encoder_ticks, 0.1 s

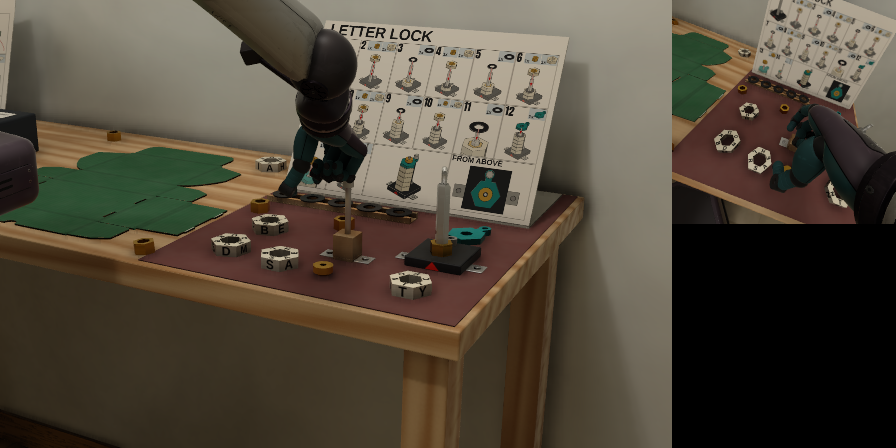R joints 103 52 45 97 13 44 -68, 330 -359 107, 4 37 -93, 100 -9 0, 35, tips 15 13 110, 15 81 111, 6 44 74, -10 40 66, -21 39 59. Torso joints 745. Base. Camera -751 -866 465, 87 37 -32, 39 -92 1
3221,2640,2556,3152,2194,2543,1272,35,15,13,110,15,81,111,6,44,74,-10,40,66,-21,39,59,745,0,0,2048

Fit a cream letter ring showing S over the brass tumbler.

3227,2683,2524,3215,2215,2463,1193,35,15,13,111,15,81,111,6,44,74,-10,40,66,-21,39,59,745,0,0,2048
